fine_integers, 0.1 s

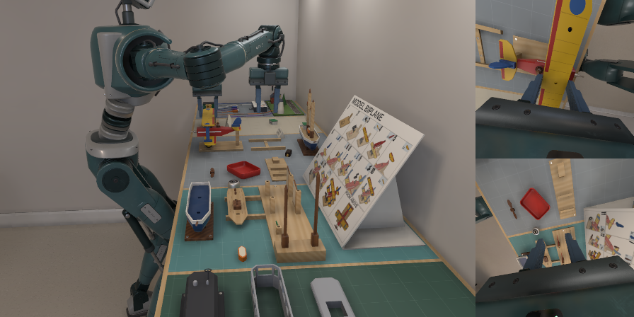R 372 -355 233, -2 1 -100, 95 -30 -3, 40. L 296 29 139, 0 0 -100, -95 30 0, 48. Base. Camera -113 -1417 500, 32 88 -34, 94 -35 -2
37229,-35530,23259,-25129,-18508,242,4044,29641,2881,13876,18524,-25324,-18,4759,0,0,0

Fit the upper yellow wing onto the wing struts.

37229,-35531,23258,-25128,-18508,242,4044,29646,2873,13776,18417,-25408,-155,4073,4,1,4
